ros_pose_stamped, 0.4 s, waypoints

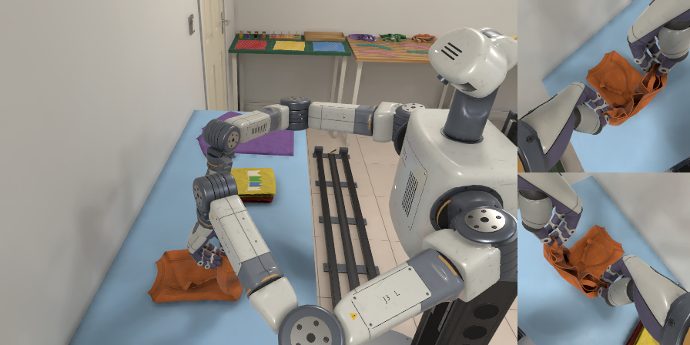R 562 -60 168, -46 0 -89, 85 29 -44, 0, tips 16 42 123, 21 57 125, 4 55 125, -13 51 122, -28 53 109. L 551 80 168, -45 -10 -89, -89 12 44, 0, tips 16 -43 122, 21 -57 125, 4 -56 124, -13 -53 122, -28 -55 109. Base. Camera 424 711 816, 5 -83 -55, -100 -7 1
right_pose: {position: {x: 0.5617, y: -0.0603, z: 0.1684}, orientation: {x: -0.578, y: -0.781, z: 0.140, w: 0.192}}
right_gripper: {position: 0.0000}
right_thumb: {thumb_x: 0.0160, thumb_y: 0.0418, thumb_z: 0.1229}
right_index: {index_x: 0.0209, index_y: 0.0569, index_z: 0.1252}
right_middle: {middle_x: 0.0045, middle_y: 0.0554, middle_z: 0.1251}
right_ring: {ring_x: -0.0126, ring_y: 0.0512, ring_z: 0.1217}
right_little: {little_x: -0.0276, little_y: 0.0534, little_z: 0.1094}
left_pose: {position: {x: 0.5506, y: 0.0801, z: 0.1680}, orientation: {x: 0.652, y: -0.721, z: -0.118, w: 0.205}}
left_gripper: {position: 0.0000}
left_thumb: {thumb_x: 0.0159, thumb_y: -0.0425, thumb_z: 0.1220}
left_index: {index_x: 0.0206, index_y: -0.0568, index_z: 0.1248}
left_middle: {middle_x: 0.0039, middle_y: -0.0557, middle_z: 0.1243}
left_ring: {ring_x: -0.0126, ring_y: -0.0527, ring_z: 0.1218}
left_little: {little_x: -0.0280, little_y: -0.0547, little_z: 0.1094}
base: {forward: 0.0000, left: 0.0000, turn_left: 0.000}

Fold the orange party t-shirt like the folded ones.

right_pose: {position: {x: 0.5843, y: -0.0585, z: 0.1484}, orientation: {x: -0.577, y: -0.780, z: 0.142, w: 0.195}}
right_thumb: {thumb_x: 0.0162, thumb_y: 0.0509, thumb_z: 0.1196}
right_index: {index_x: 0.0204, index_y: 0.0492, index_z: 0.1223}
right_middle: {middle_x: 0.0038, middle_y: 0.0535, middle_z: 0.1241}
right_ring: {ring_x: -0.0126, ring_y: 0.0517, ring_z: 0.1216}
right_little: {little_x: -0.0276, little_y: 0.0533, little_z: 0.1094}
left_pose: {position: {x: 0.5735, y: 0.0818, z: 0.1478}, orientation: {x: 0.652, y: -0.718, z: -0.123, w: 0.209}}
left_thumb: {thumb_x: 0.0163, thumb_y: -0.0497, thumb_z: 0.1191}
left_index: {index_x: 0.0202, index_y: -0.0503, index_z: 0.1226}
left_middle: {middle_x: 0.0041, middle_y: -0.0545, middle_z: 0.1241}
left_little: {little_x: -0.0280, little_y: -0.0547, little_z: 0.1095}
base: {forward: 0.0000, left: -0.0002, turn_left: 0.000}
